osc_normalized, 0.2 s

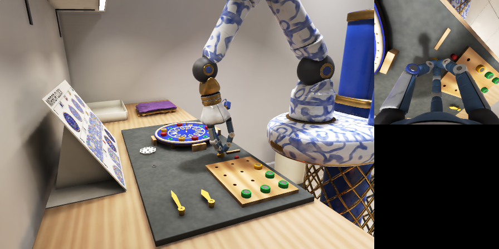R 406 -2 869, -18 8 -98, -9 99 10, 0, tips 0 -6 147, 6 4 147, -6 4 147. Base. Camera 741 656 1176, -30 -91 -29, -94 33 -4

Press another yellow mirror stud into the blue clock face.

[0.099, -0.043, 0.012, 0.000, 0.000, 0.000, 1.00, 0.000, 0.006, -0.004, -0.009, -0.005, -0.007, 0.006, -0.007, -0.007, 0.000, 0.000, 0.000]
